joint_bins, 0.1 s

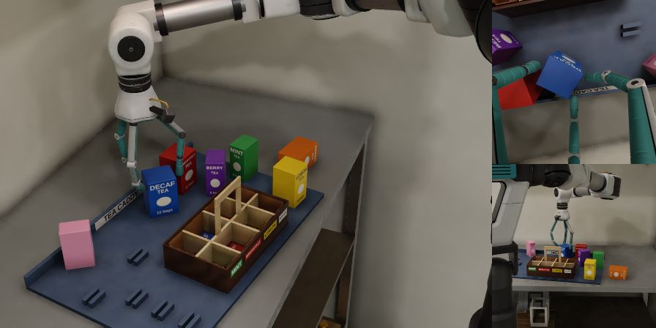R joints 58 63 -65 69 -102 81 169, 547 -477 90, 0 0 -100, 96 27 0, 68, tips 0 -68 199, 23 14 199, -23 14 199. Torso joints 453. Base. Camera 445 659 869, -7 -83 -55, -100 9 0

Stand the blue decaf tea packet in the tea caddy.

128 128 128 128 128 128 128 96 128 131 128 127 127 128 129 127 128 128 128 128 128
